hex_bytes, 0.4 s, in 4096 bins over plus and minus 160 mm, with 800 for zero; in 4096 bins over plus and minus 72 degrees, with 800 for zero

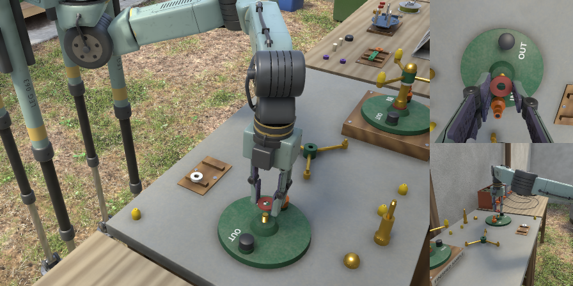R 93 520 556, 0 100 0, -88 1 48, 32. Base. Camera 612, 0 58 81, 100 0 0

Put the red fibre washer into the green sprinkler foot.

7E88108B17FA7FC7FFFFF800800800
